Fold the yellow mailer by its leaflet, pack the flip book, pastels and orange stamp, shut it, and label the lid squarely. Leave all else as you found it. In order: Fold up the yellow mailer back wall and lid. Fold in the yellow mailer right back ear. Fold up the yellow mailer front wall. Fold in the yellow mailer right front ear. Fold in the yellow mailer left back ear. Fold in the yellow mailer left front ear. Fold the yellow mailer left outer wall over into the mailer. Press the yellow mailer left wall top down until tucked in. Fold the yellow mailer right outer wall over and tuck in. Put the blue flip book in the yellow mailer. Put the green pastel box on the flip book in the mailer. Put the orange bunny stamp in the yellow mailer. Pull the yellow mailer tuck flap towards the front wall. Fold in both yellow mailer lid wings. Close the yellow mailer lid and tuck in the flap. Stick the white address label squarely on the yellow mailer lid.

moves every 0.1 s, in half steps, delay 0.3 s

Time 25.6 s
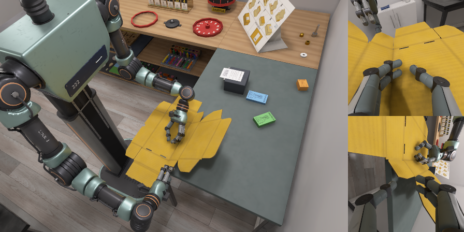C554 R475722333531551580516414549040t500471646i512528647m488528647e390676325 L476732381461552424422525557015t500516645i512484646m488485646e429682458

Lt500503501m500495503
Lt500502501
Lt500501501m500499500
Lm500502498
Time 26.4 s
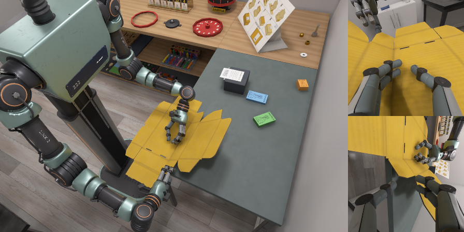C554 R476722332531551580516414548040t500471646i512528647m488528647e390676325 L476732381461552424422525557019t500518645i512484646m488482648e429682458

R498506506474482462500 L494522506
R501506506481486471500 Lm500503500
R503502502 Lm500504500
Lt500504501
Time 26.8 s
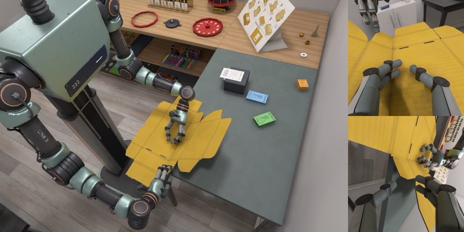C554 R475722333534555576495420560040t500471646i512528647m488528647e387677326 L476732381461552424421524557017t500516645i512484646m488480647e429682458

Lm500505500
Lt500505501
Lm500505500
Lm500506499
R503500499 Lt500505501
Lt500505502m500506500
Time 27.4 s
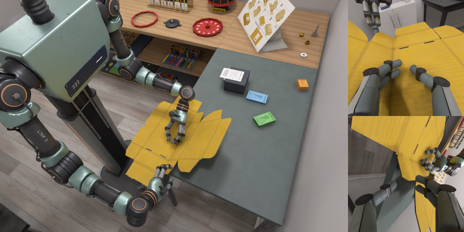C554 R475723334536556575485424564040t500471646i512528647m488528647e385678327 L476732381461552424421525557018t500517645i512484646m488481647e429682458

R503500499
Lm500506500
Lt500505502
R503500499 L495524504m500506499
R507500497 L501524503
R510500495 L504524500
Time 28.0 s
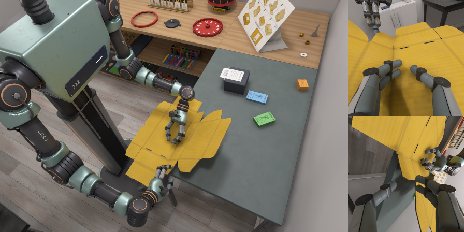C554 R475723333536556575485424564040t500471646i512528647m488528647e386678327 L476732381461552424421525556018t500518645i512484646m488482647e429682458

R513500494 L508524498m500506499
R514500493 L511524498
R515502491 L514524497
R514502493 L514520497t500500501m500501500
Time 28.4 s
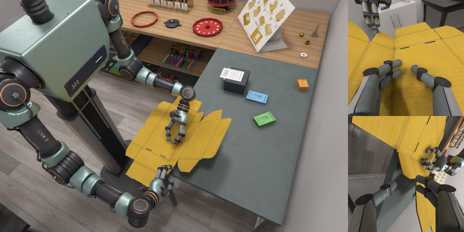C554 R476723333536556575485424564040t500471646i512528647m488528647e387677327 L476732380460551424421524557019t500520646i512484646m488484647e430682457

L508512498
L504502500t500496500m500498501
L501494503t500494499m500497501
L494488506t500495499m500496501
